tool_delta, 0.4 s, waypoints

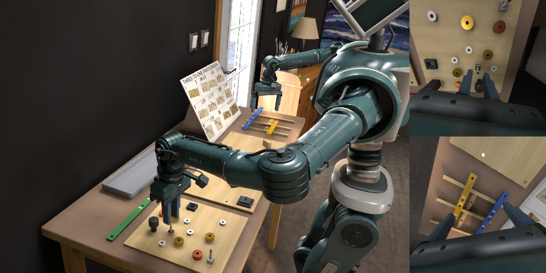R 301 539 1455, -1 100 0, -95 0 -30, 110. L -64 580 720, 0 100 0, -56 0 -83, 24. Base. Camera 642, 2 43 90, 100 -4 0

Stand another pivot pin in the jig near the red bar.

R500500500 L499499529500499500500
